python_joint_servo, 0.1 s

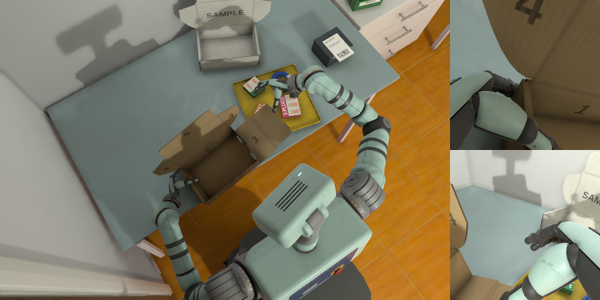R joints 40 59 -7 109 105 -84 67, 529 -220 983, -10 61 -78, 99 13 -3, 81, tips 13 -11 103, 18 89 104, 3 89 105. L joints 12 20 -1 111 79 -64 75, 495 132 833, 9 -97 -22, -92 -17 35, 81, tips 22 12 102, 18 -89 104, 3 -89 105. Torso joints 194. Base. Camera 46 227 2256, 30 -17 -94, -55 -84 -2
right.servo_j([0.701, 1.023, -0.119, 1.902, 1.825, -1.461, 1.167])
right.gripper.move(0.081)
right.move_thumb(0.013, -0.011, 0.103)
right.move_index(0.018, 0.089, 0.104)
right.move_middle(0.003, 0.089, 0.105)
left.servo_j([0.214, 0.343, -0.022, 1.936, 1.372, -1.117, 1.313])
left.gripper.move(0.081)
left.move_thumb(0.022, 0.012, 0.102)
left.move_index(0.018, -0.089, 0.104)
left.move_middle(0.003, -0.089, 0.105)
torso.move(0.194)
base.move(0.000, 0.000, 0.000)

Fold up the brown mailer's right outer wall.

right.servo_j([0.748, 0.988, -0.100, 1.694, 1.936, -1.493, 0.995])
right.move_middle(0.004, 0.089, 0.105)
left.servo_j([0.209, 0.333, -0.022, 1.919, 1.376, -1.099, 1.273])
left.gripper.move(0.074)
left.move_thumb(0.012, 0.006, 0.102)
